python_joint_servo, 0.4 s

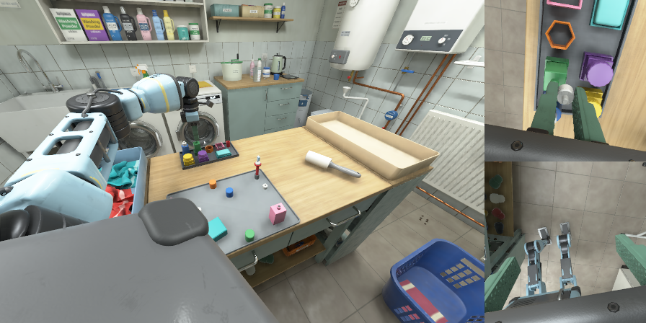R joints 143 42 -72 109 -58 115 -102, 388 -191 343, 0 0 -100, 0 -100 0, 110. L joints 138 74 -113 57 97 -90 -43, 465 683 108, -1 -1 -100, -42 -91 1, 18. Torso joints 395. Base. Head 47 38. Camera 177 64 471, 53 58 -62, 73 -68 0
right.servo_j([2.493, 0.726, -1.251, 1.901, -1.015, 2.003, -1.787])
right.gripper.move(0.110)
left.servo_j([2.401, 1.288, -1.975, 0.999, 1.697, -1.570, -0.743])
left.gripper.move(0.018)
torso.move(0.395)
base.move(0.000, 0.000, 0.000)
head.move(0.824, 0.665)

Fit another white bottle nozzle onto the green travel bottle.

left.servo_j([2.371, 1.265, -1.997, 0.926, 1.721, -1.530, -0.799])
left.gripper.move(0.010)
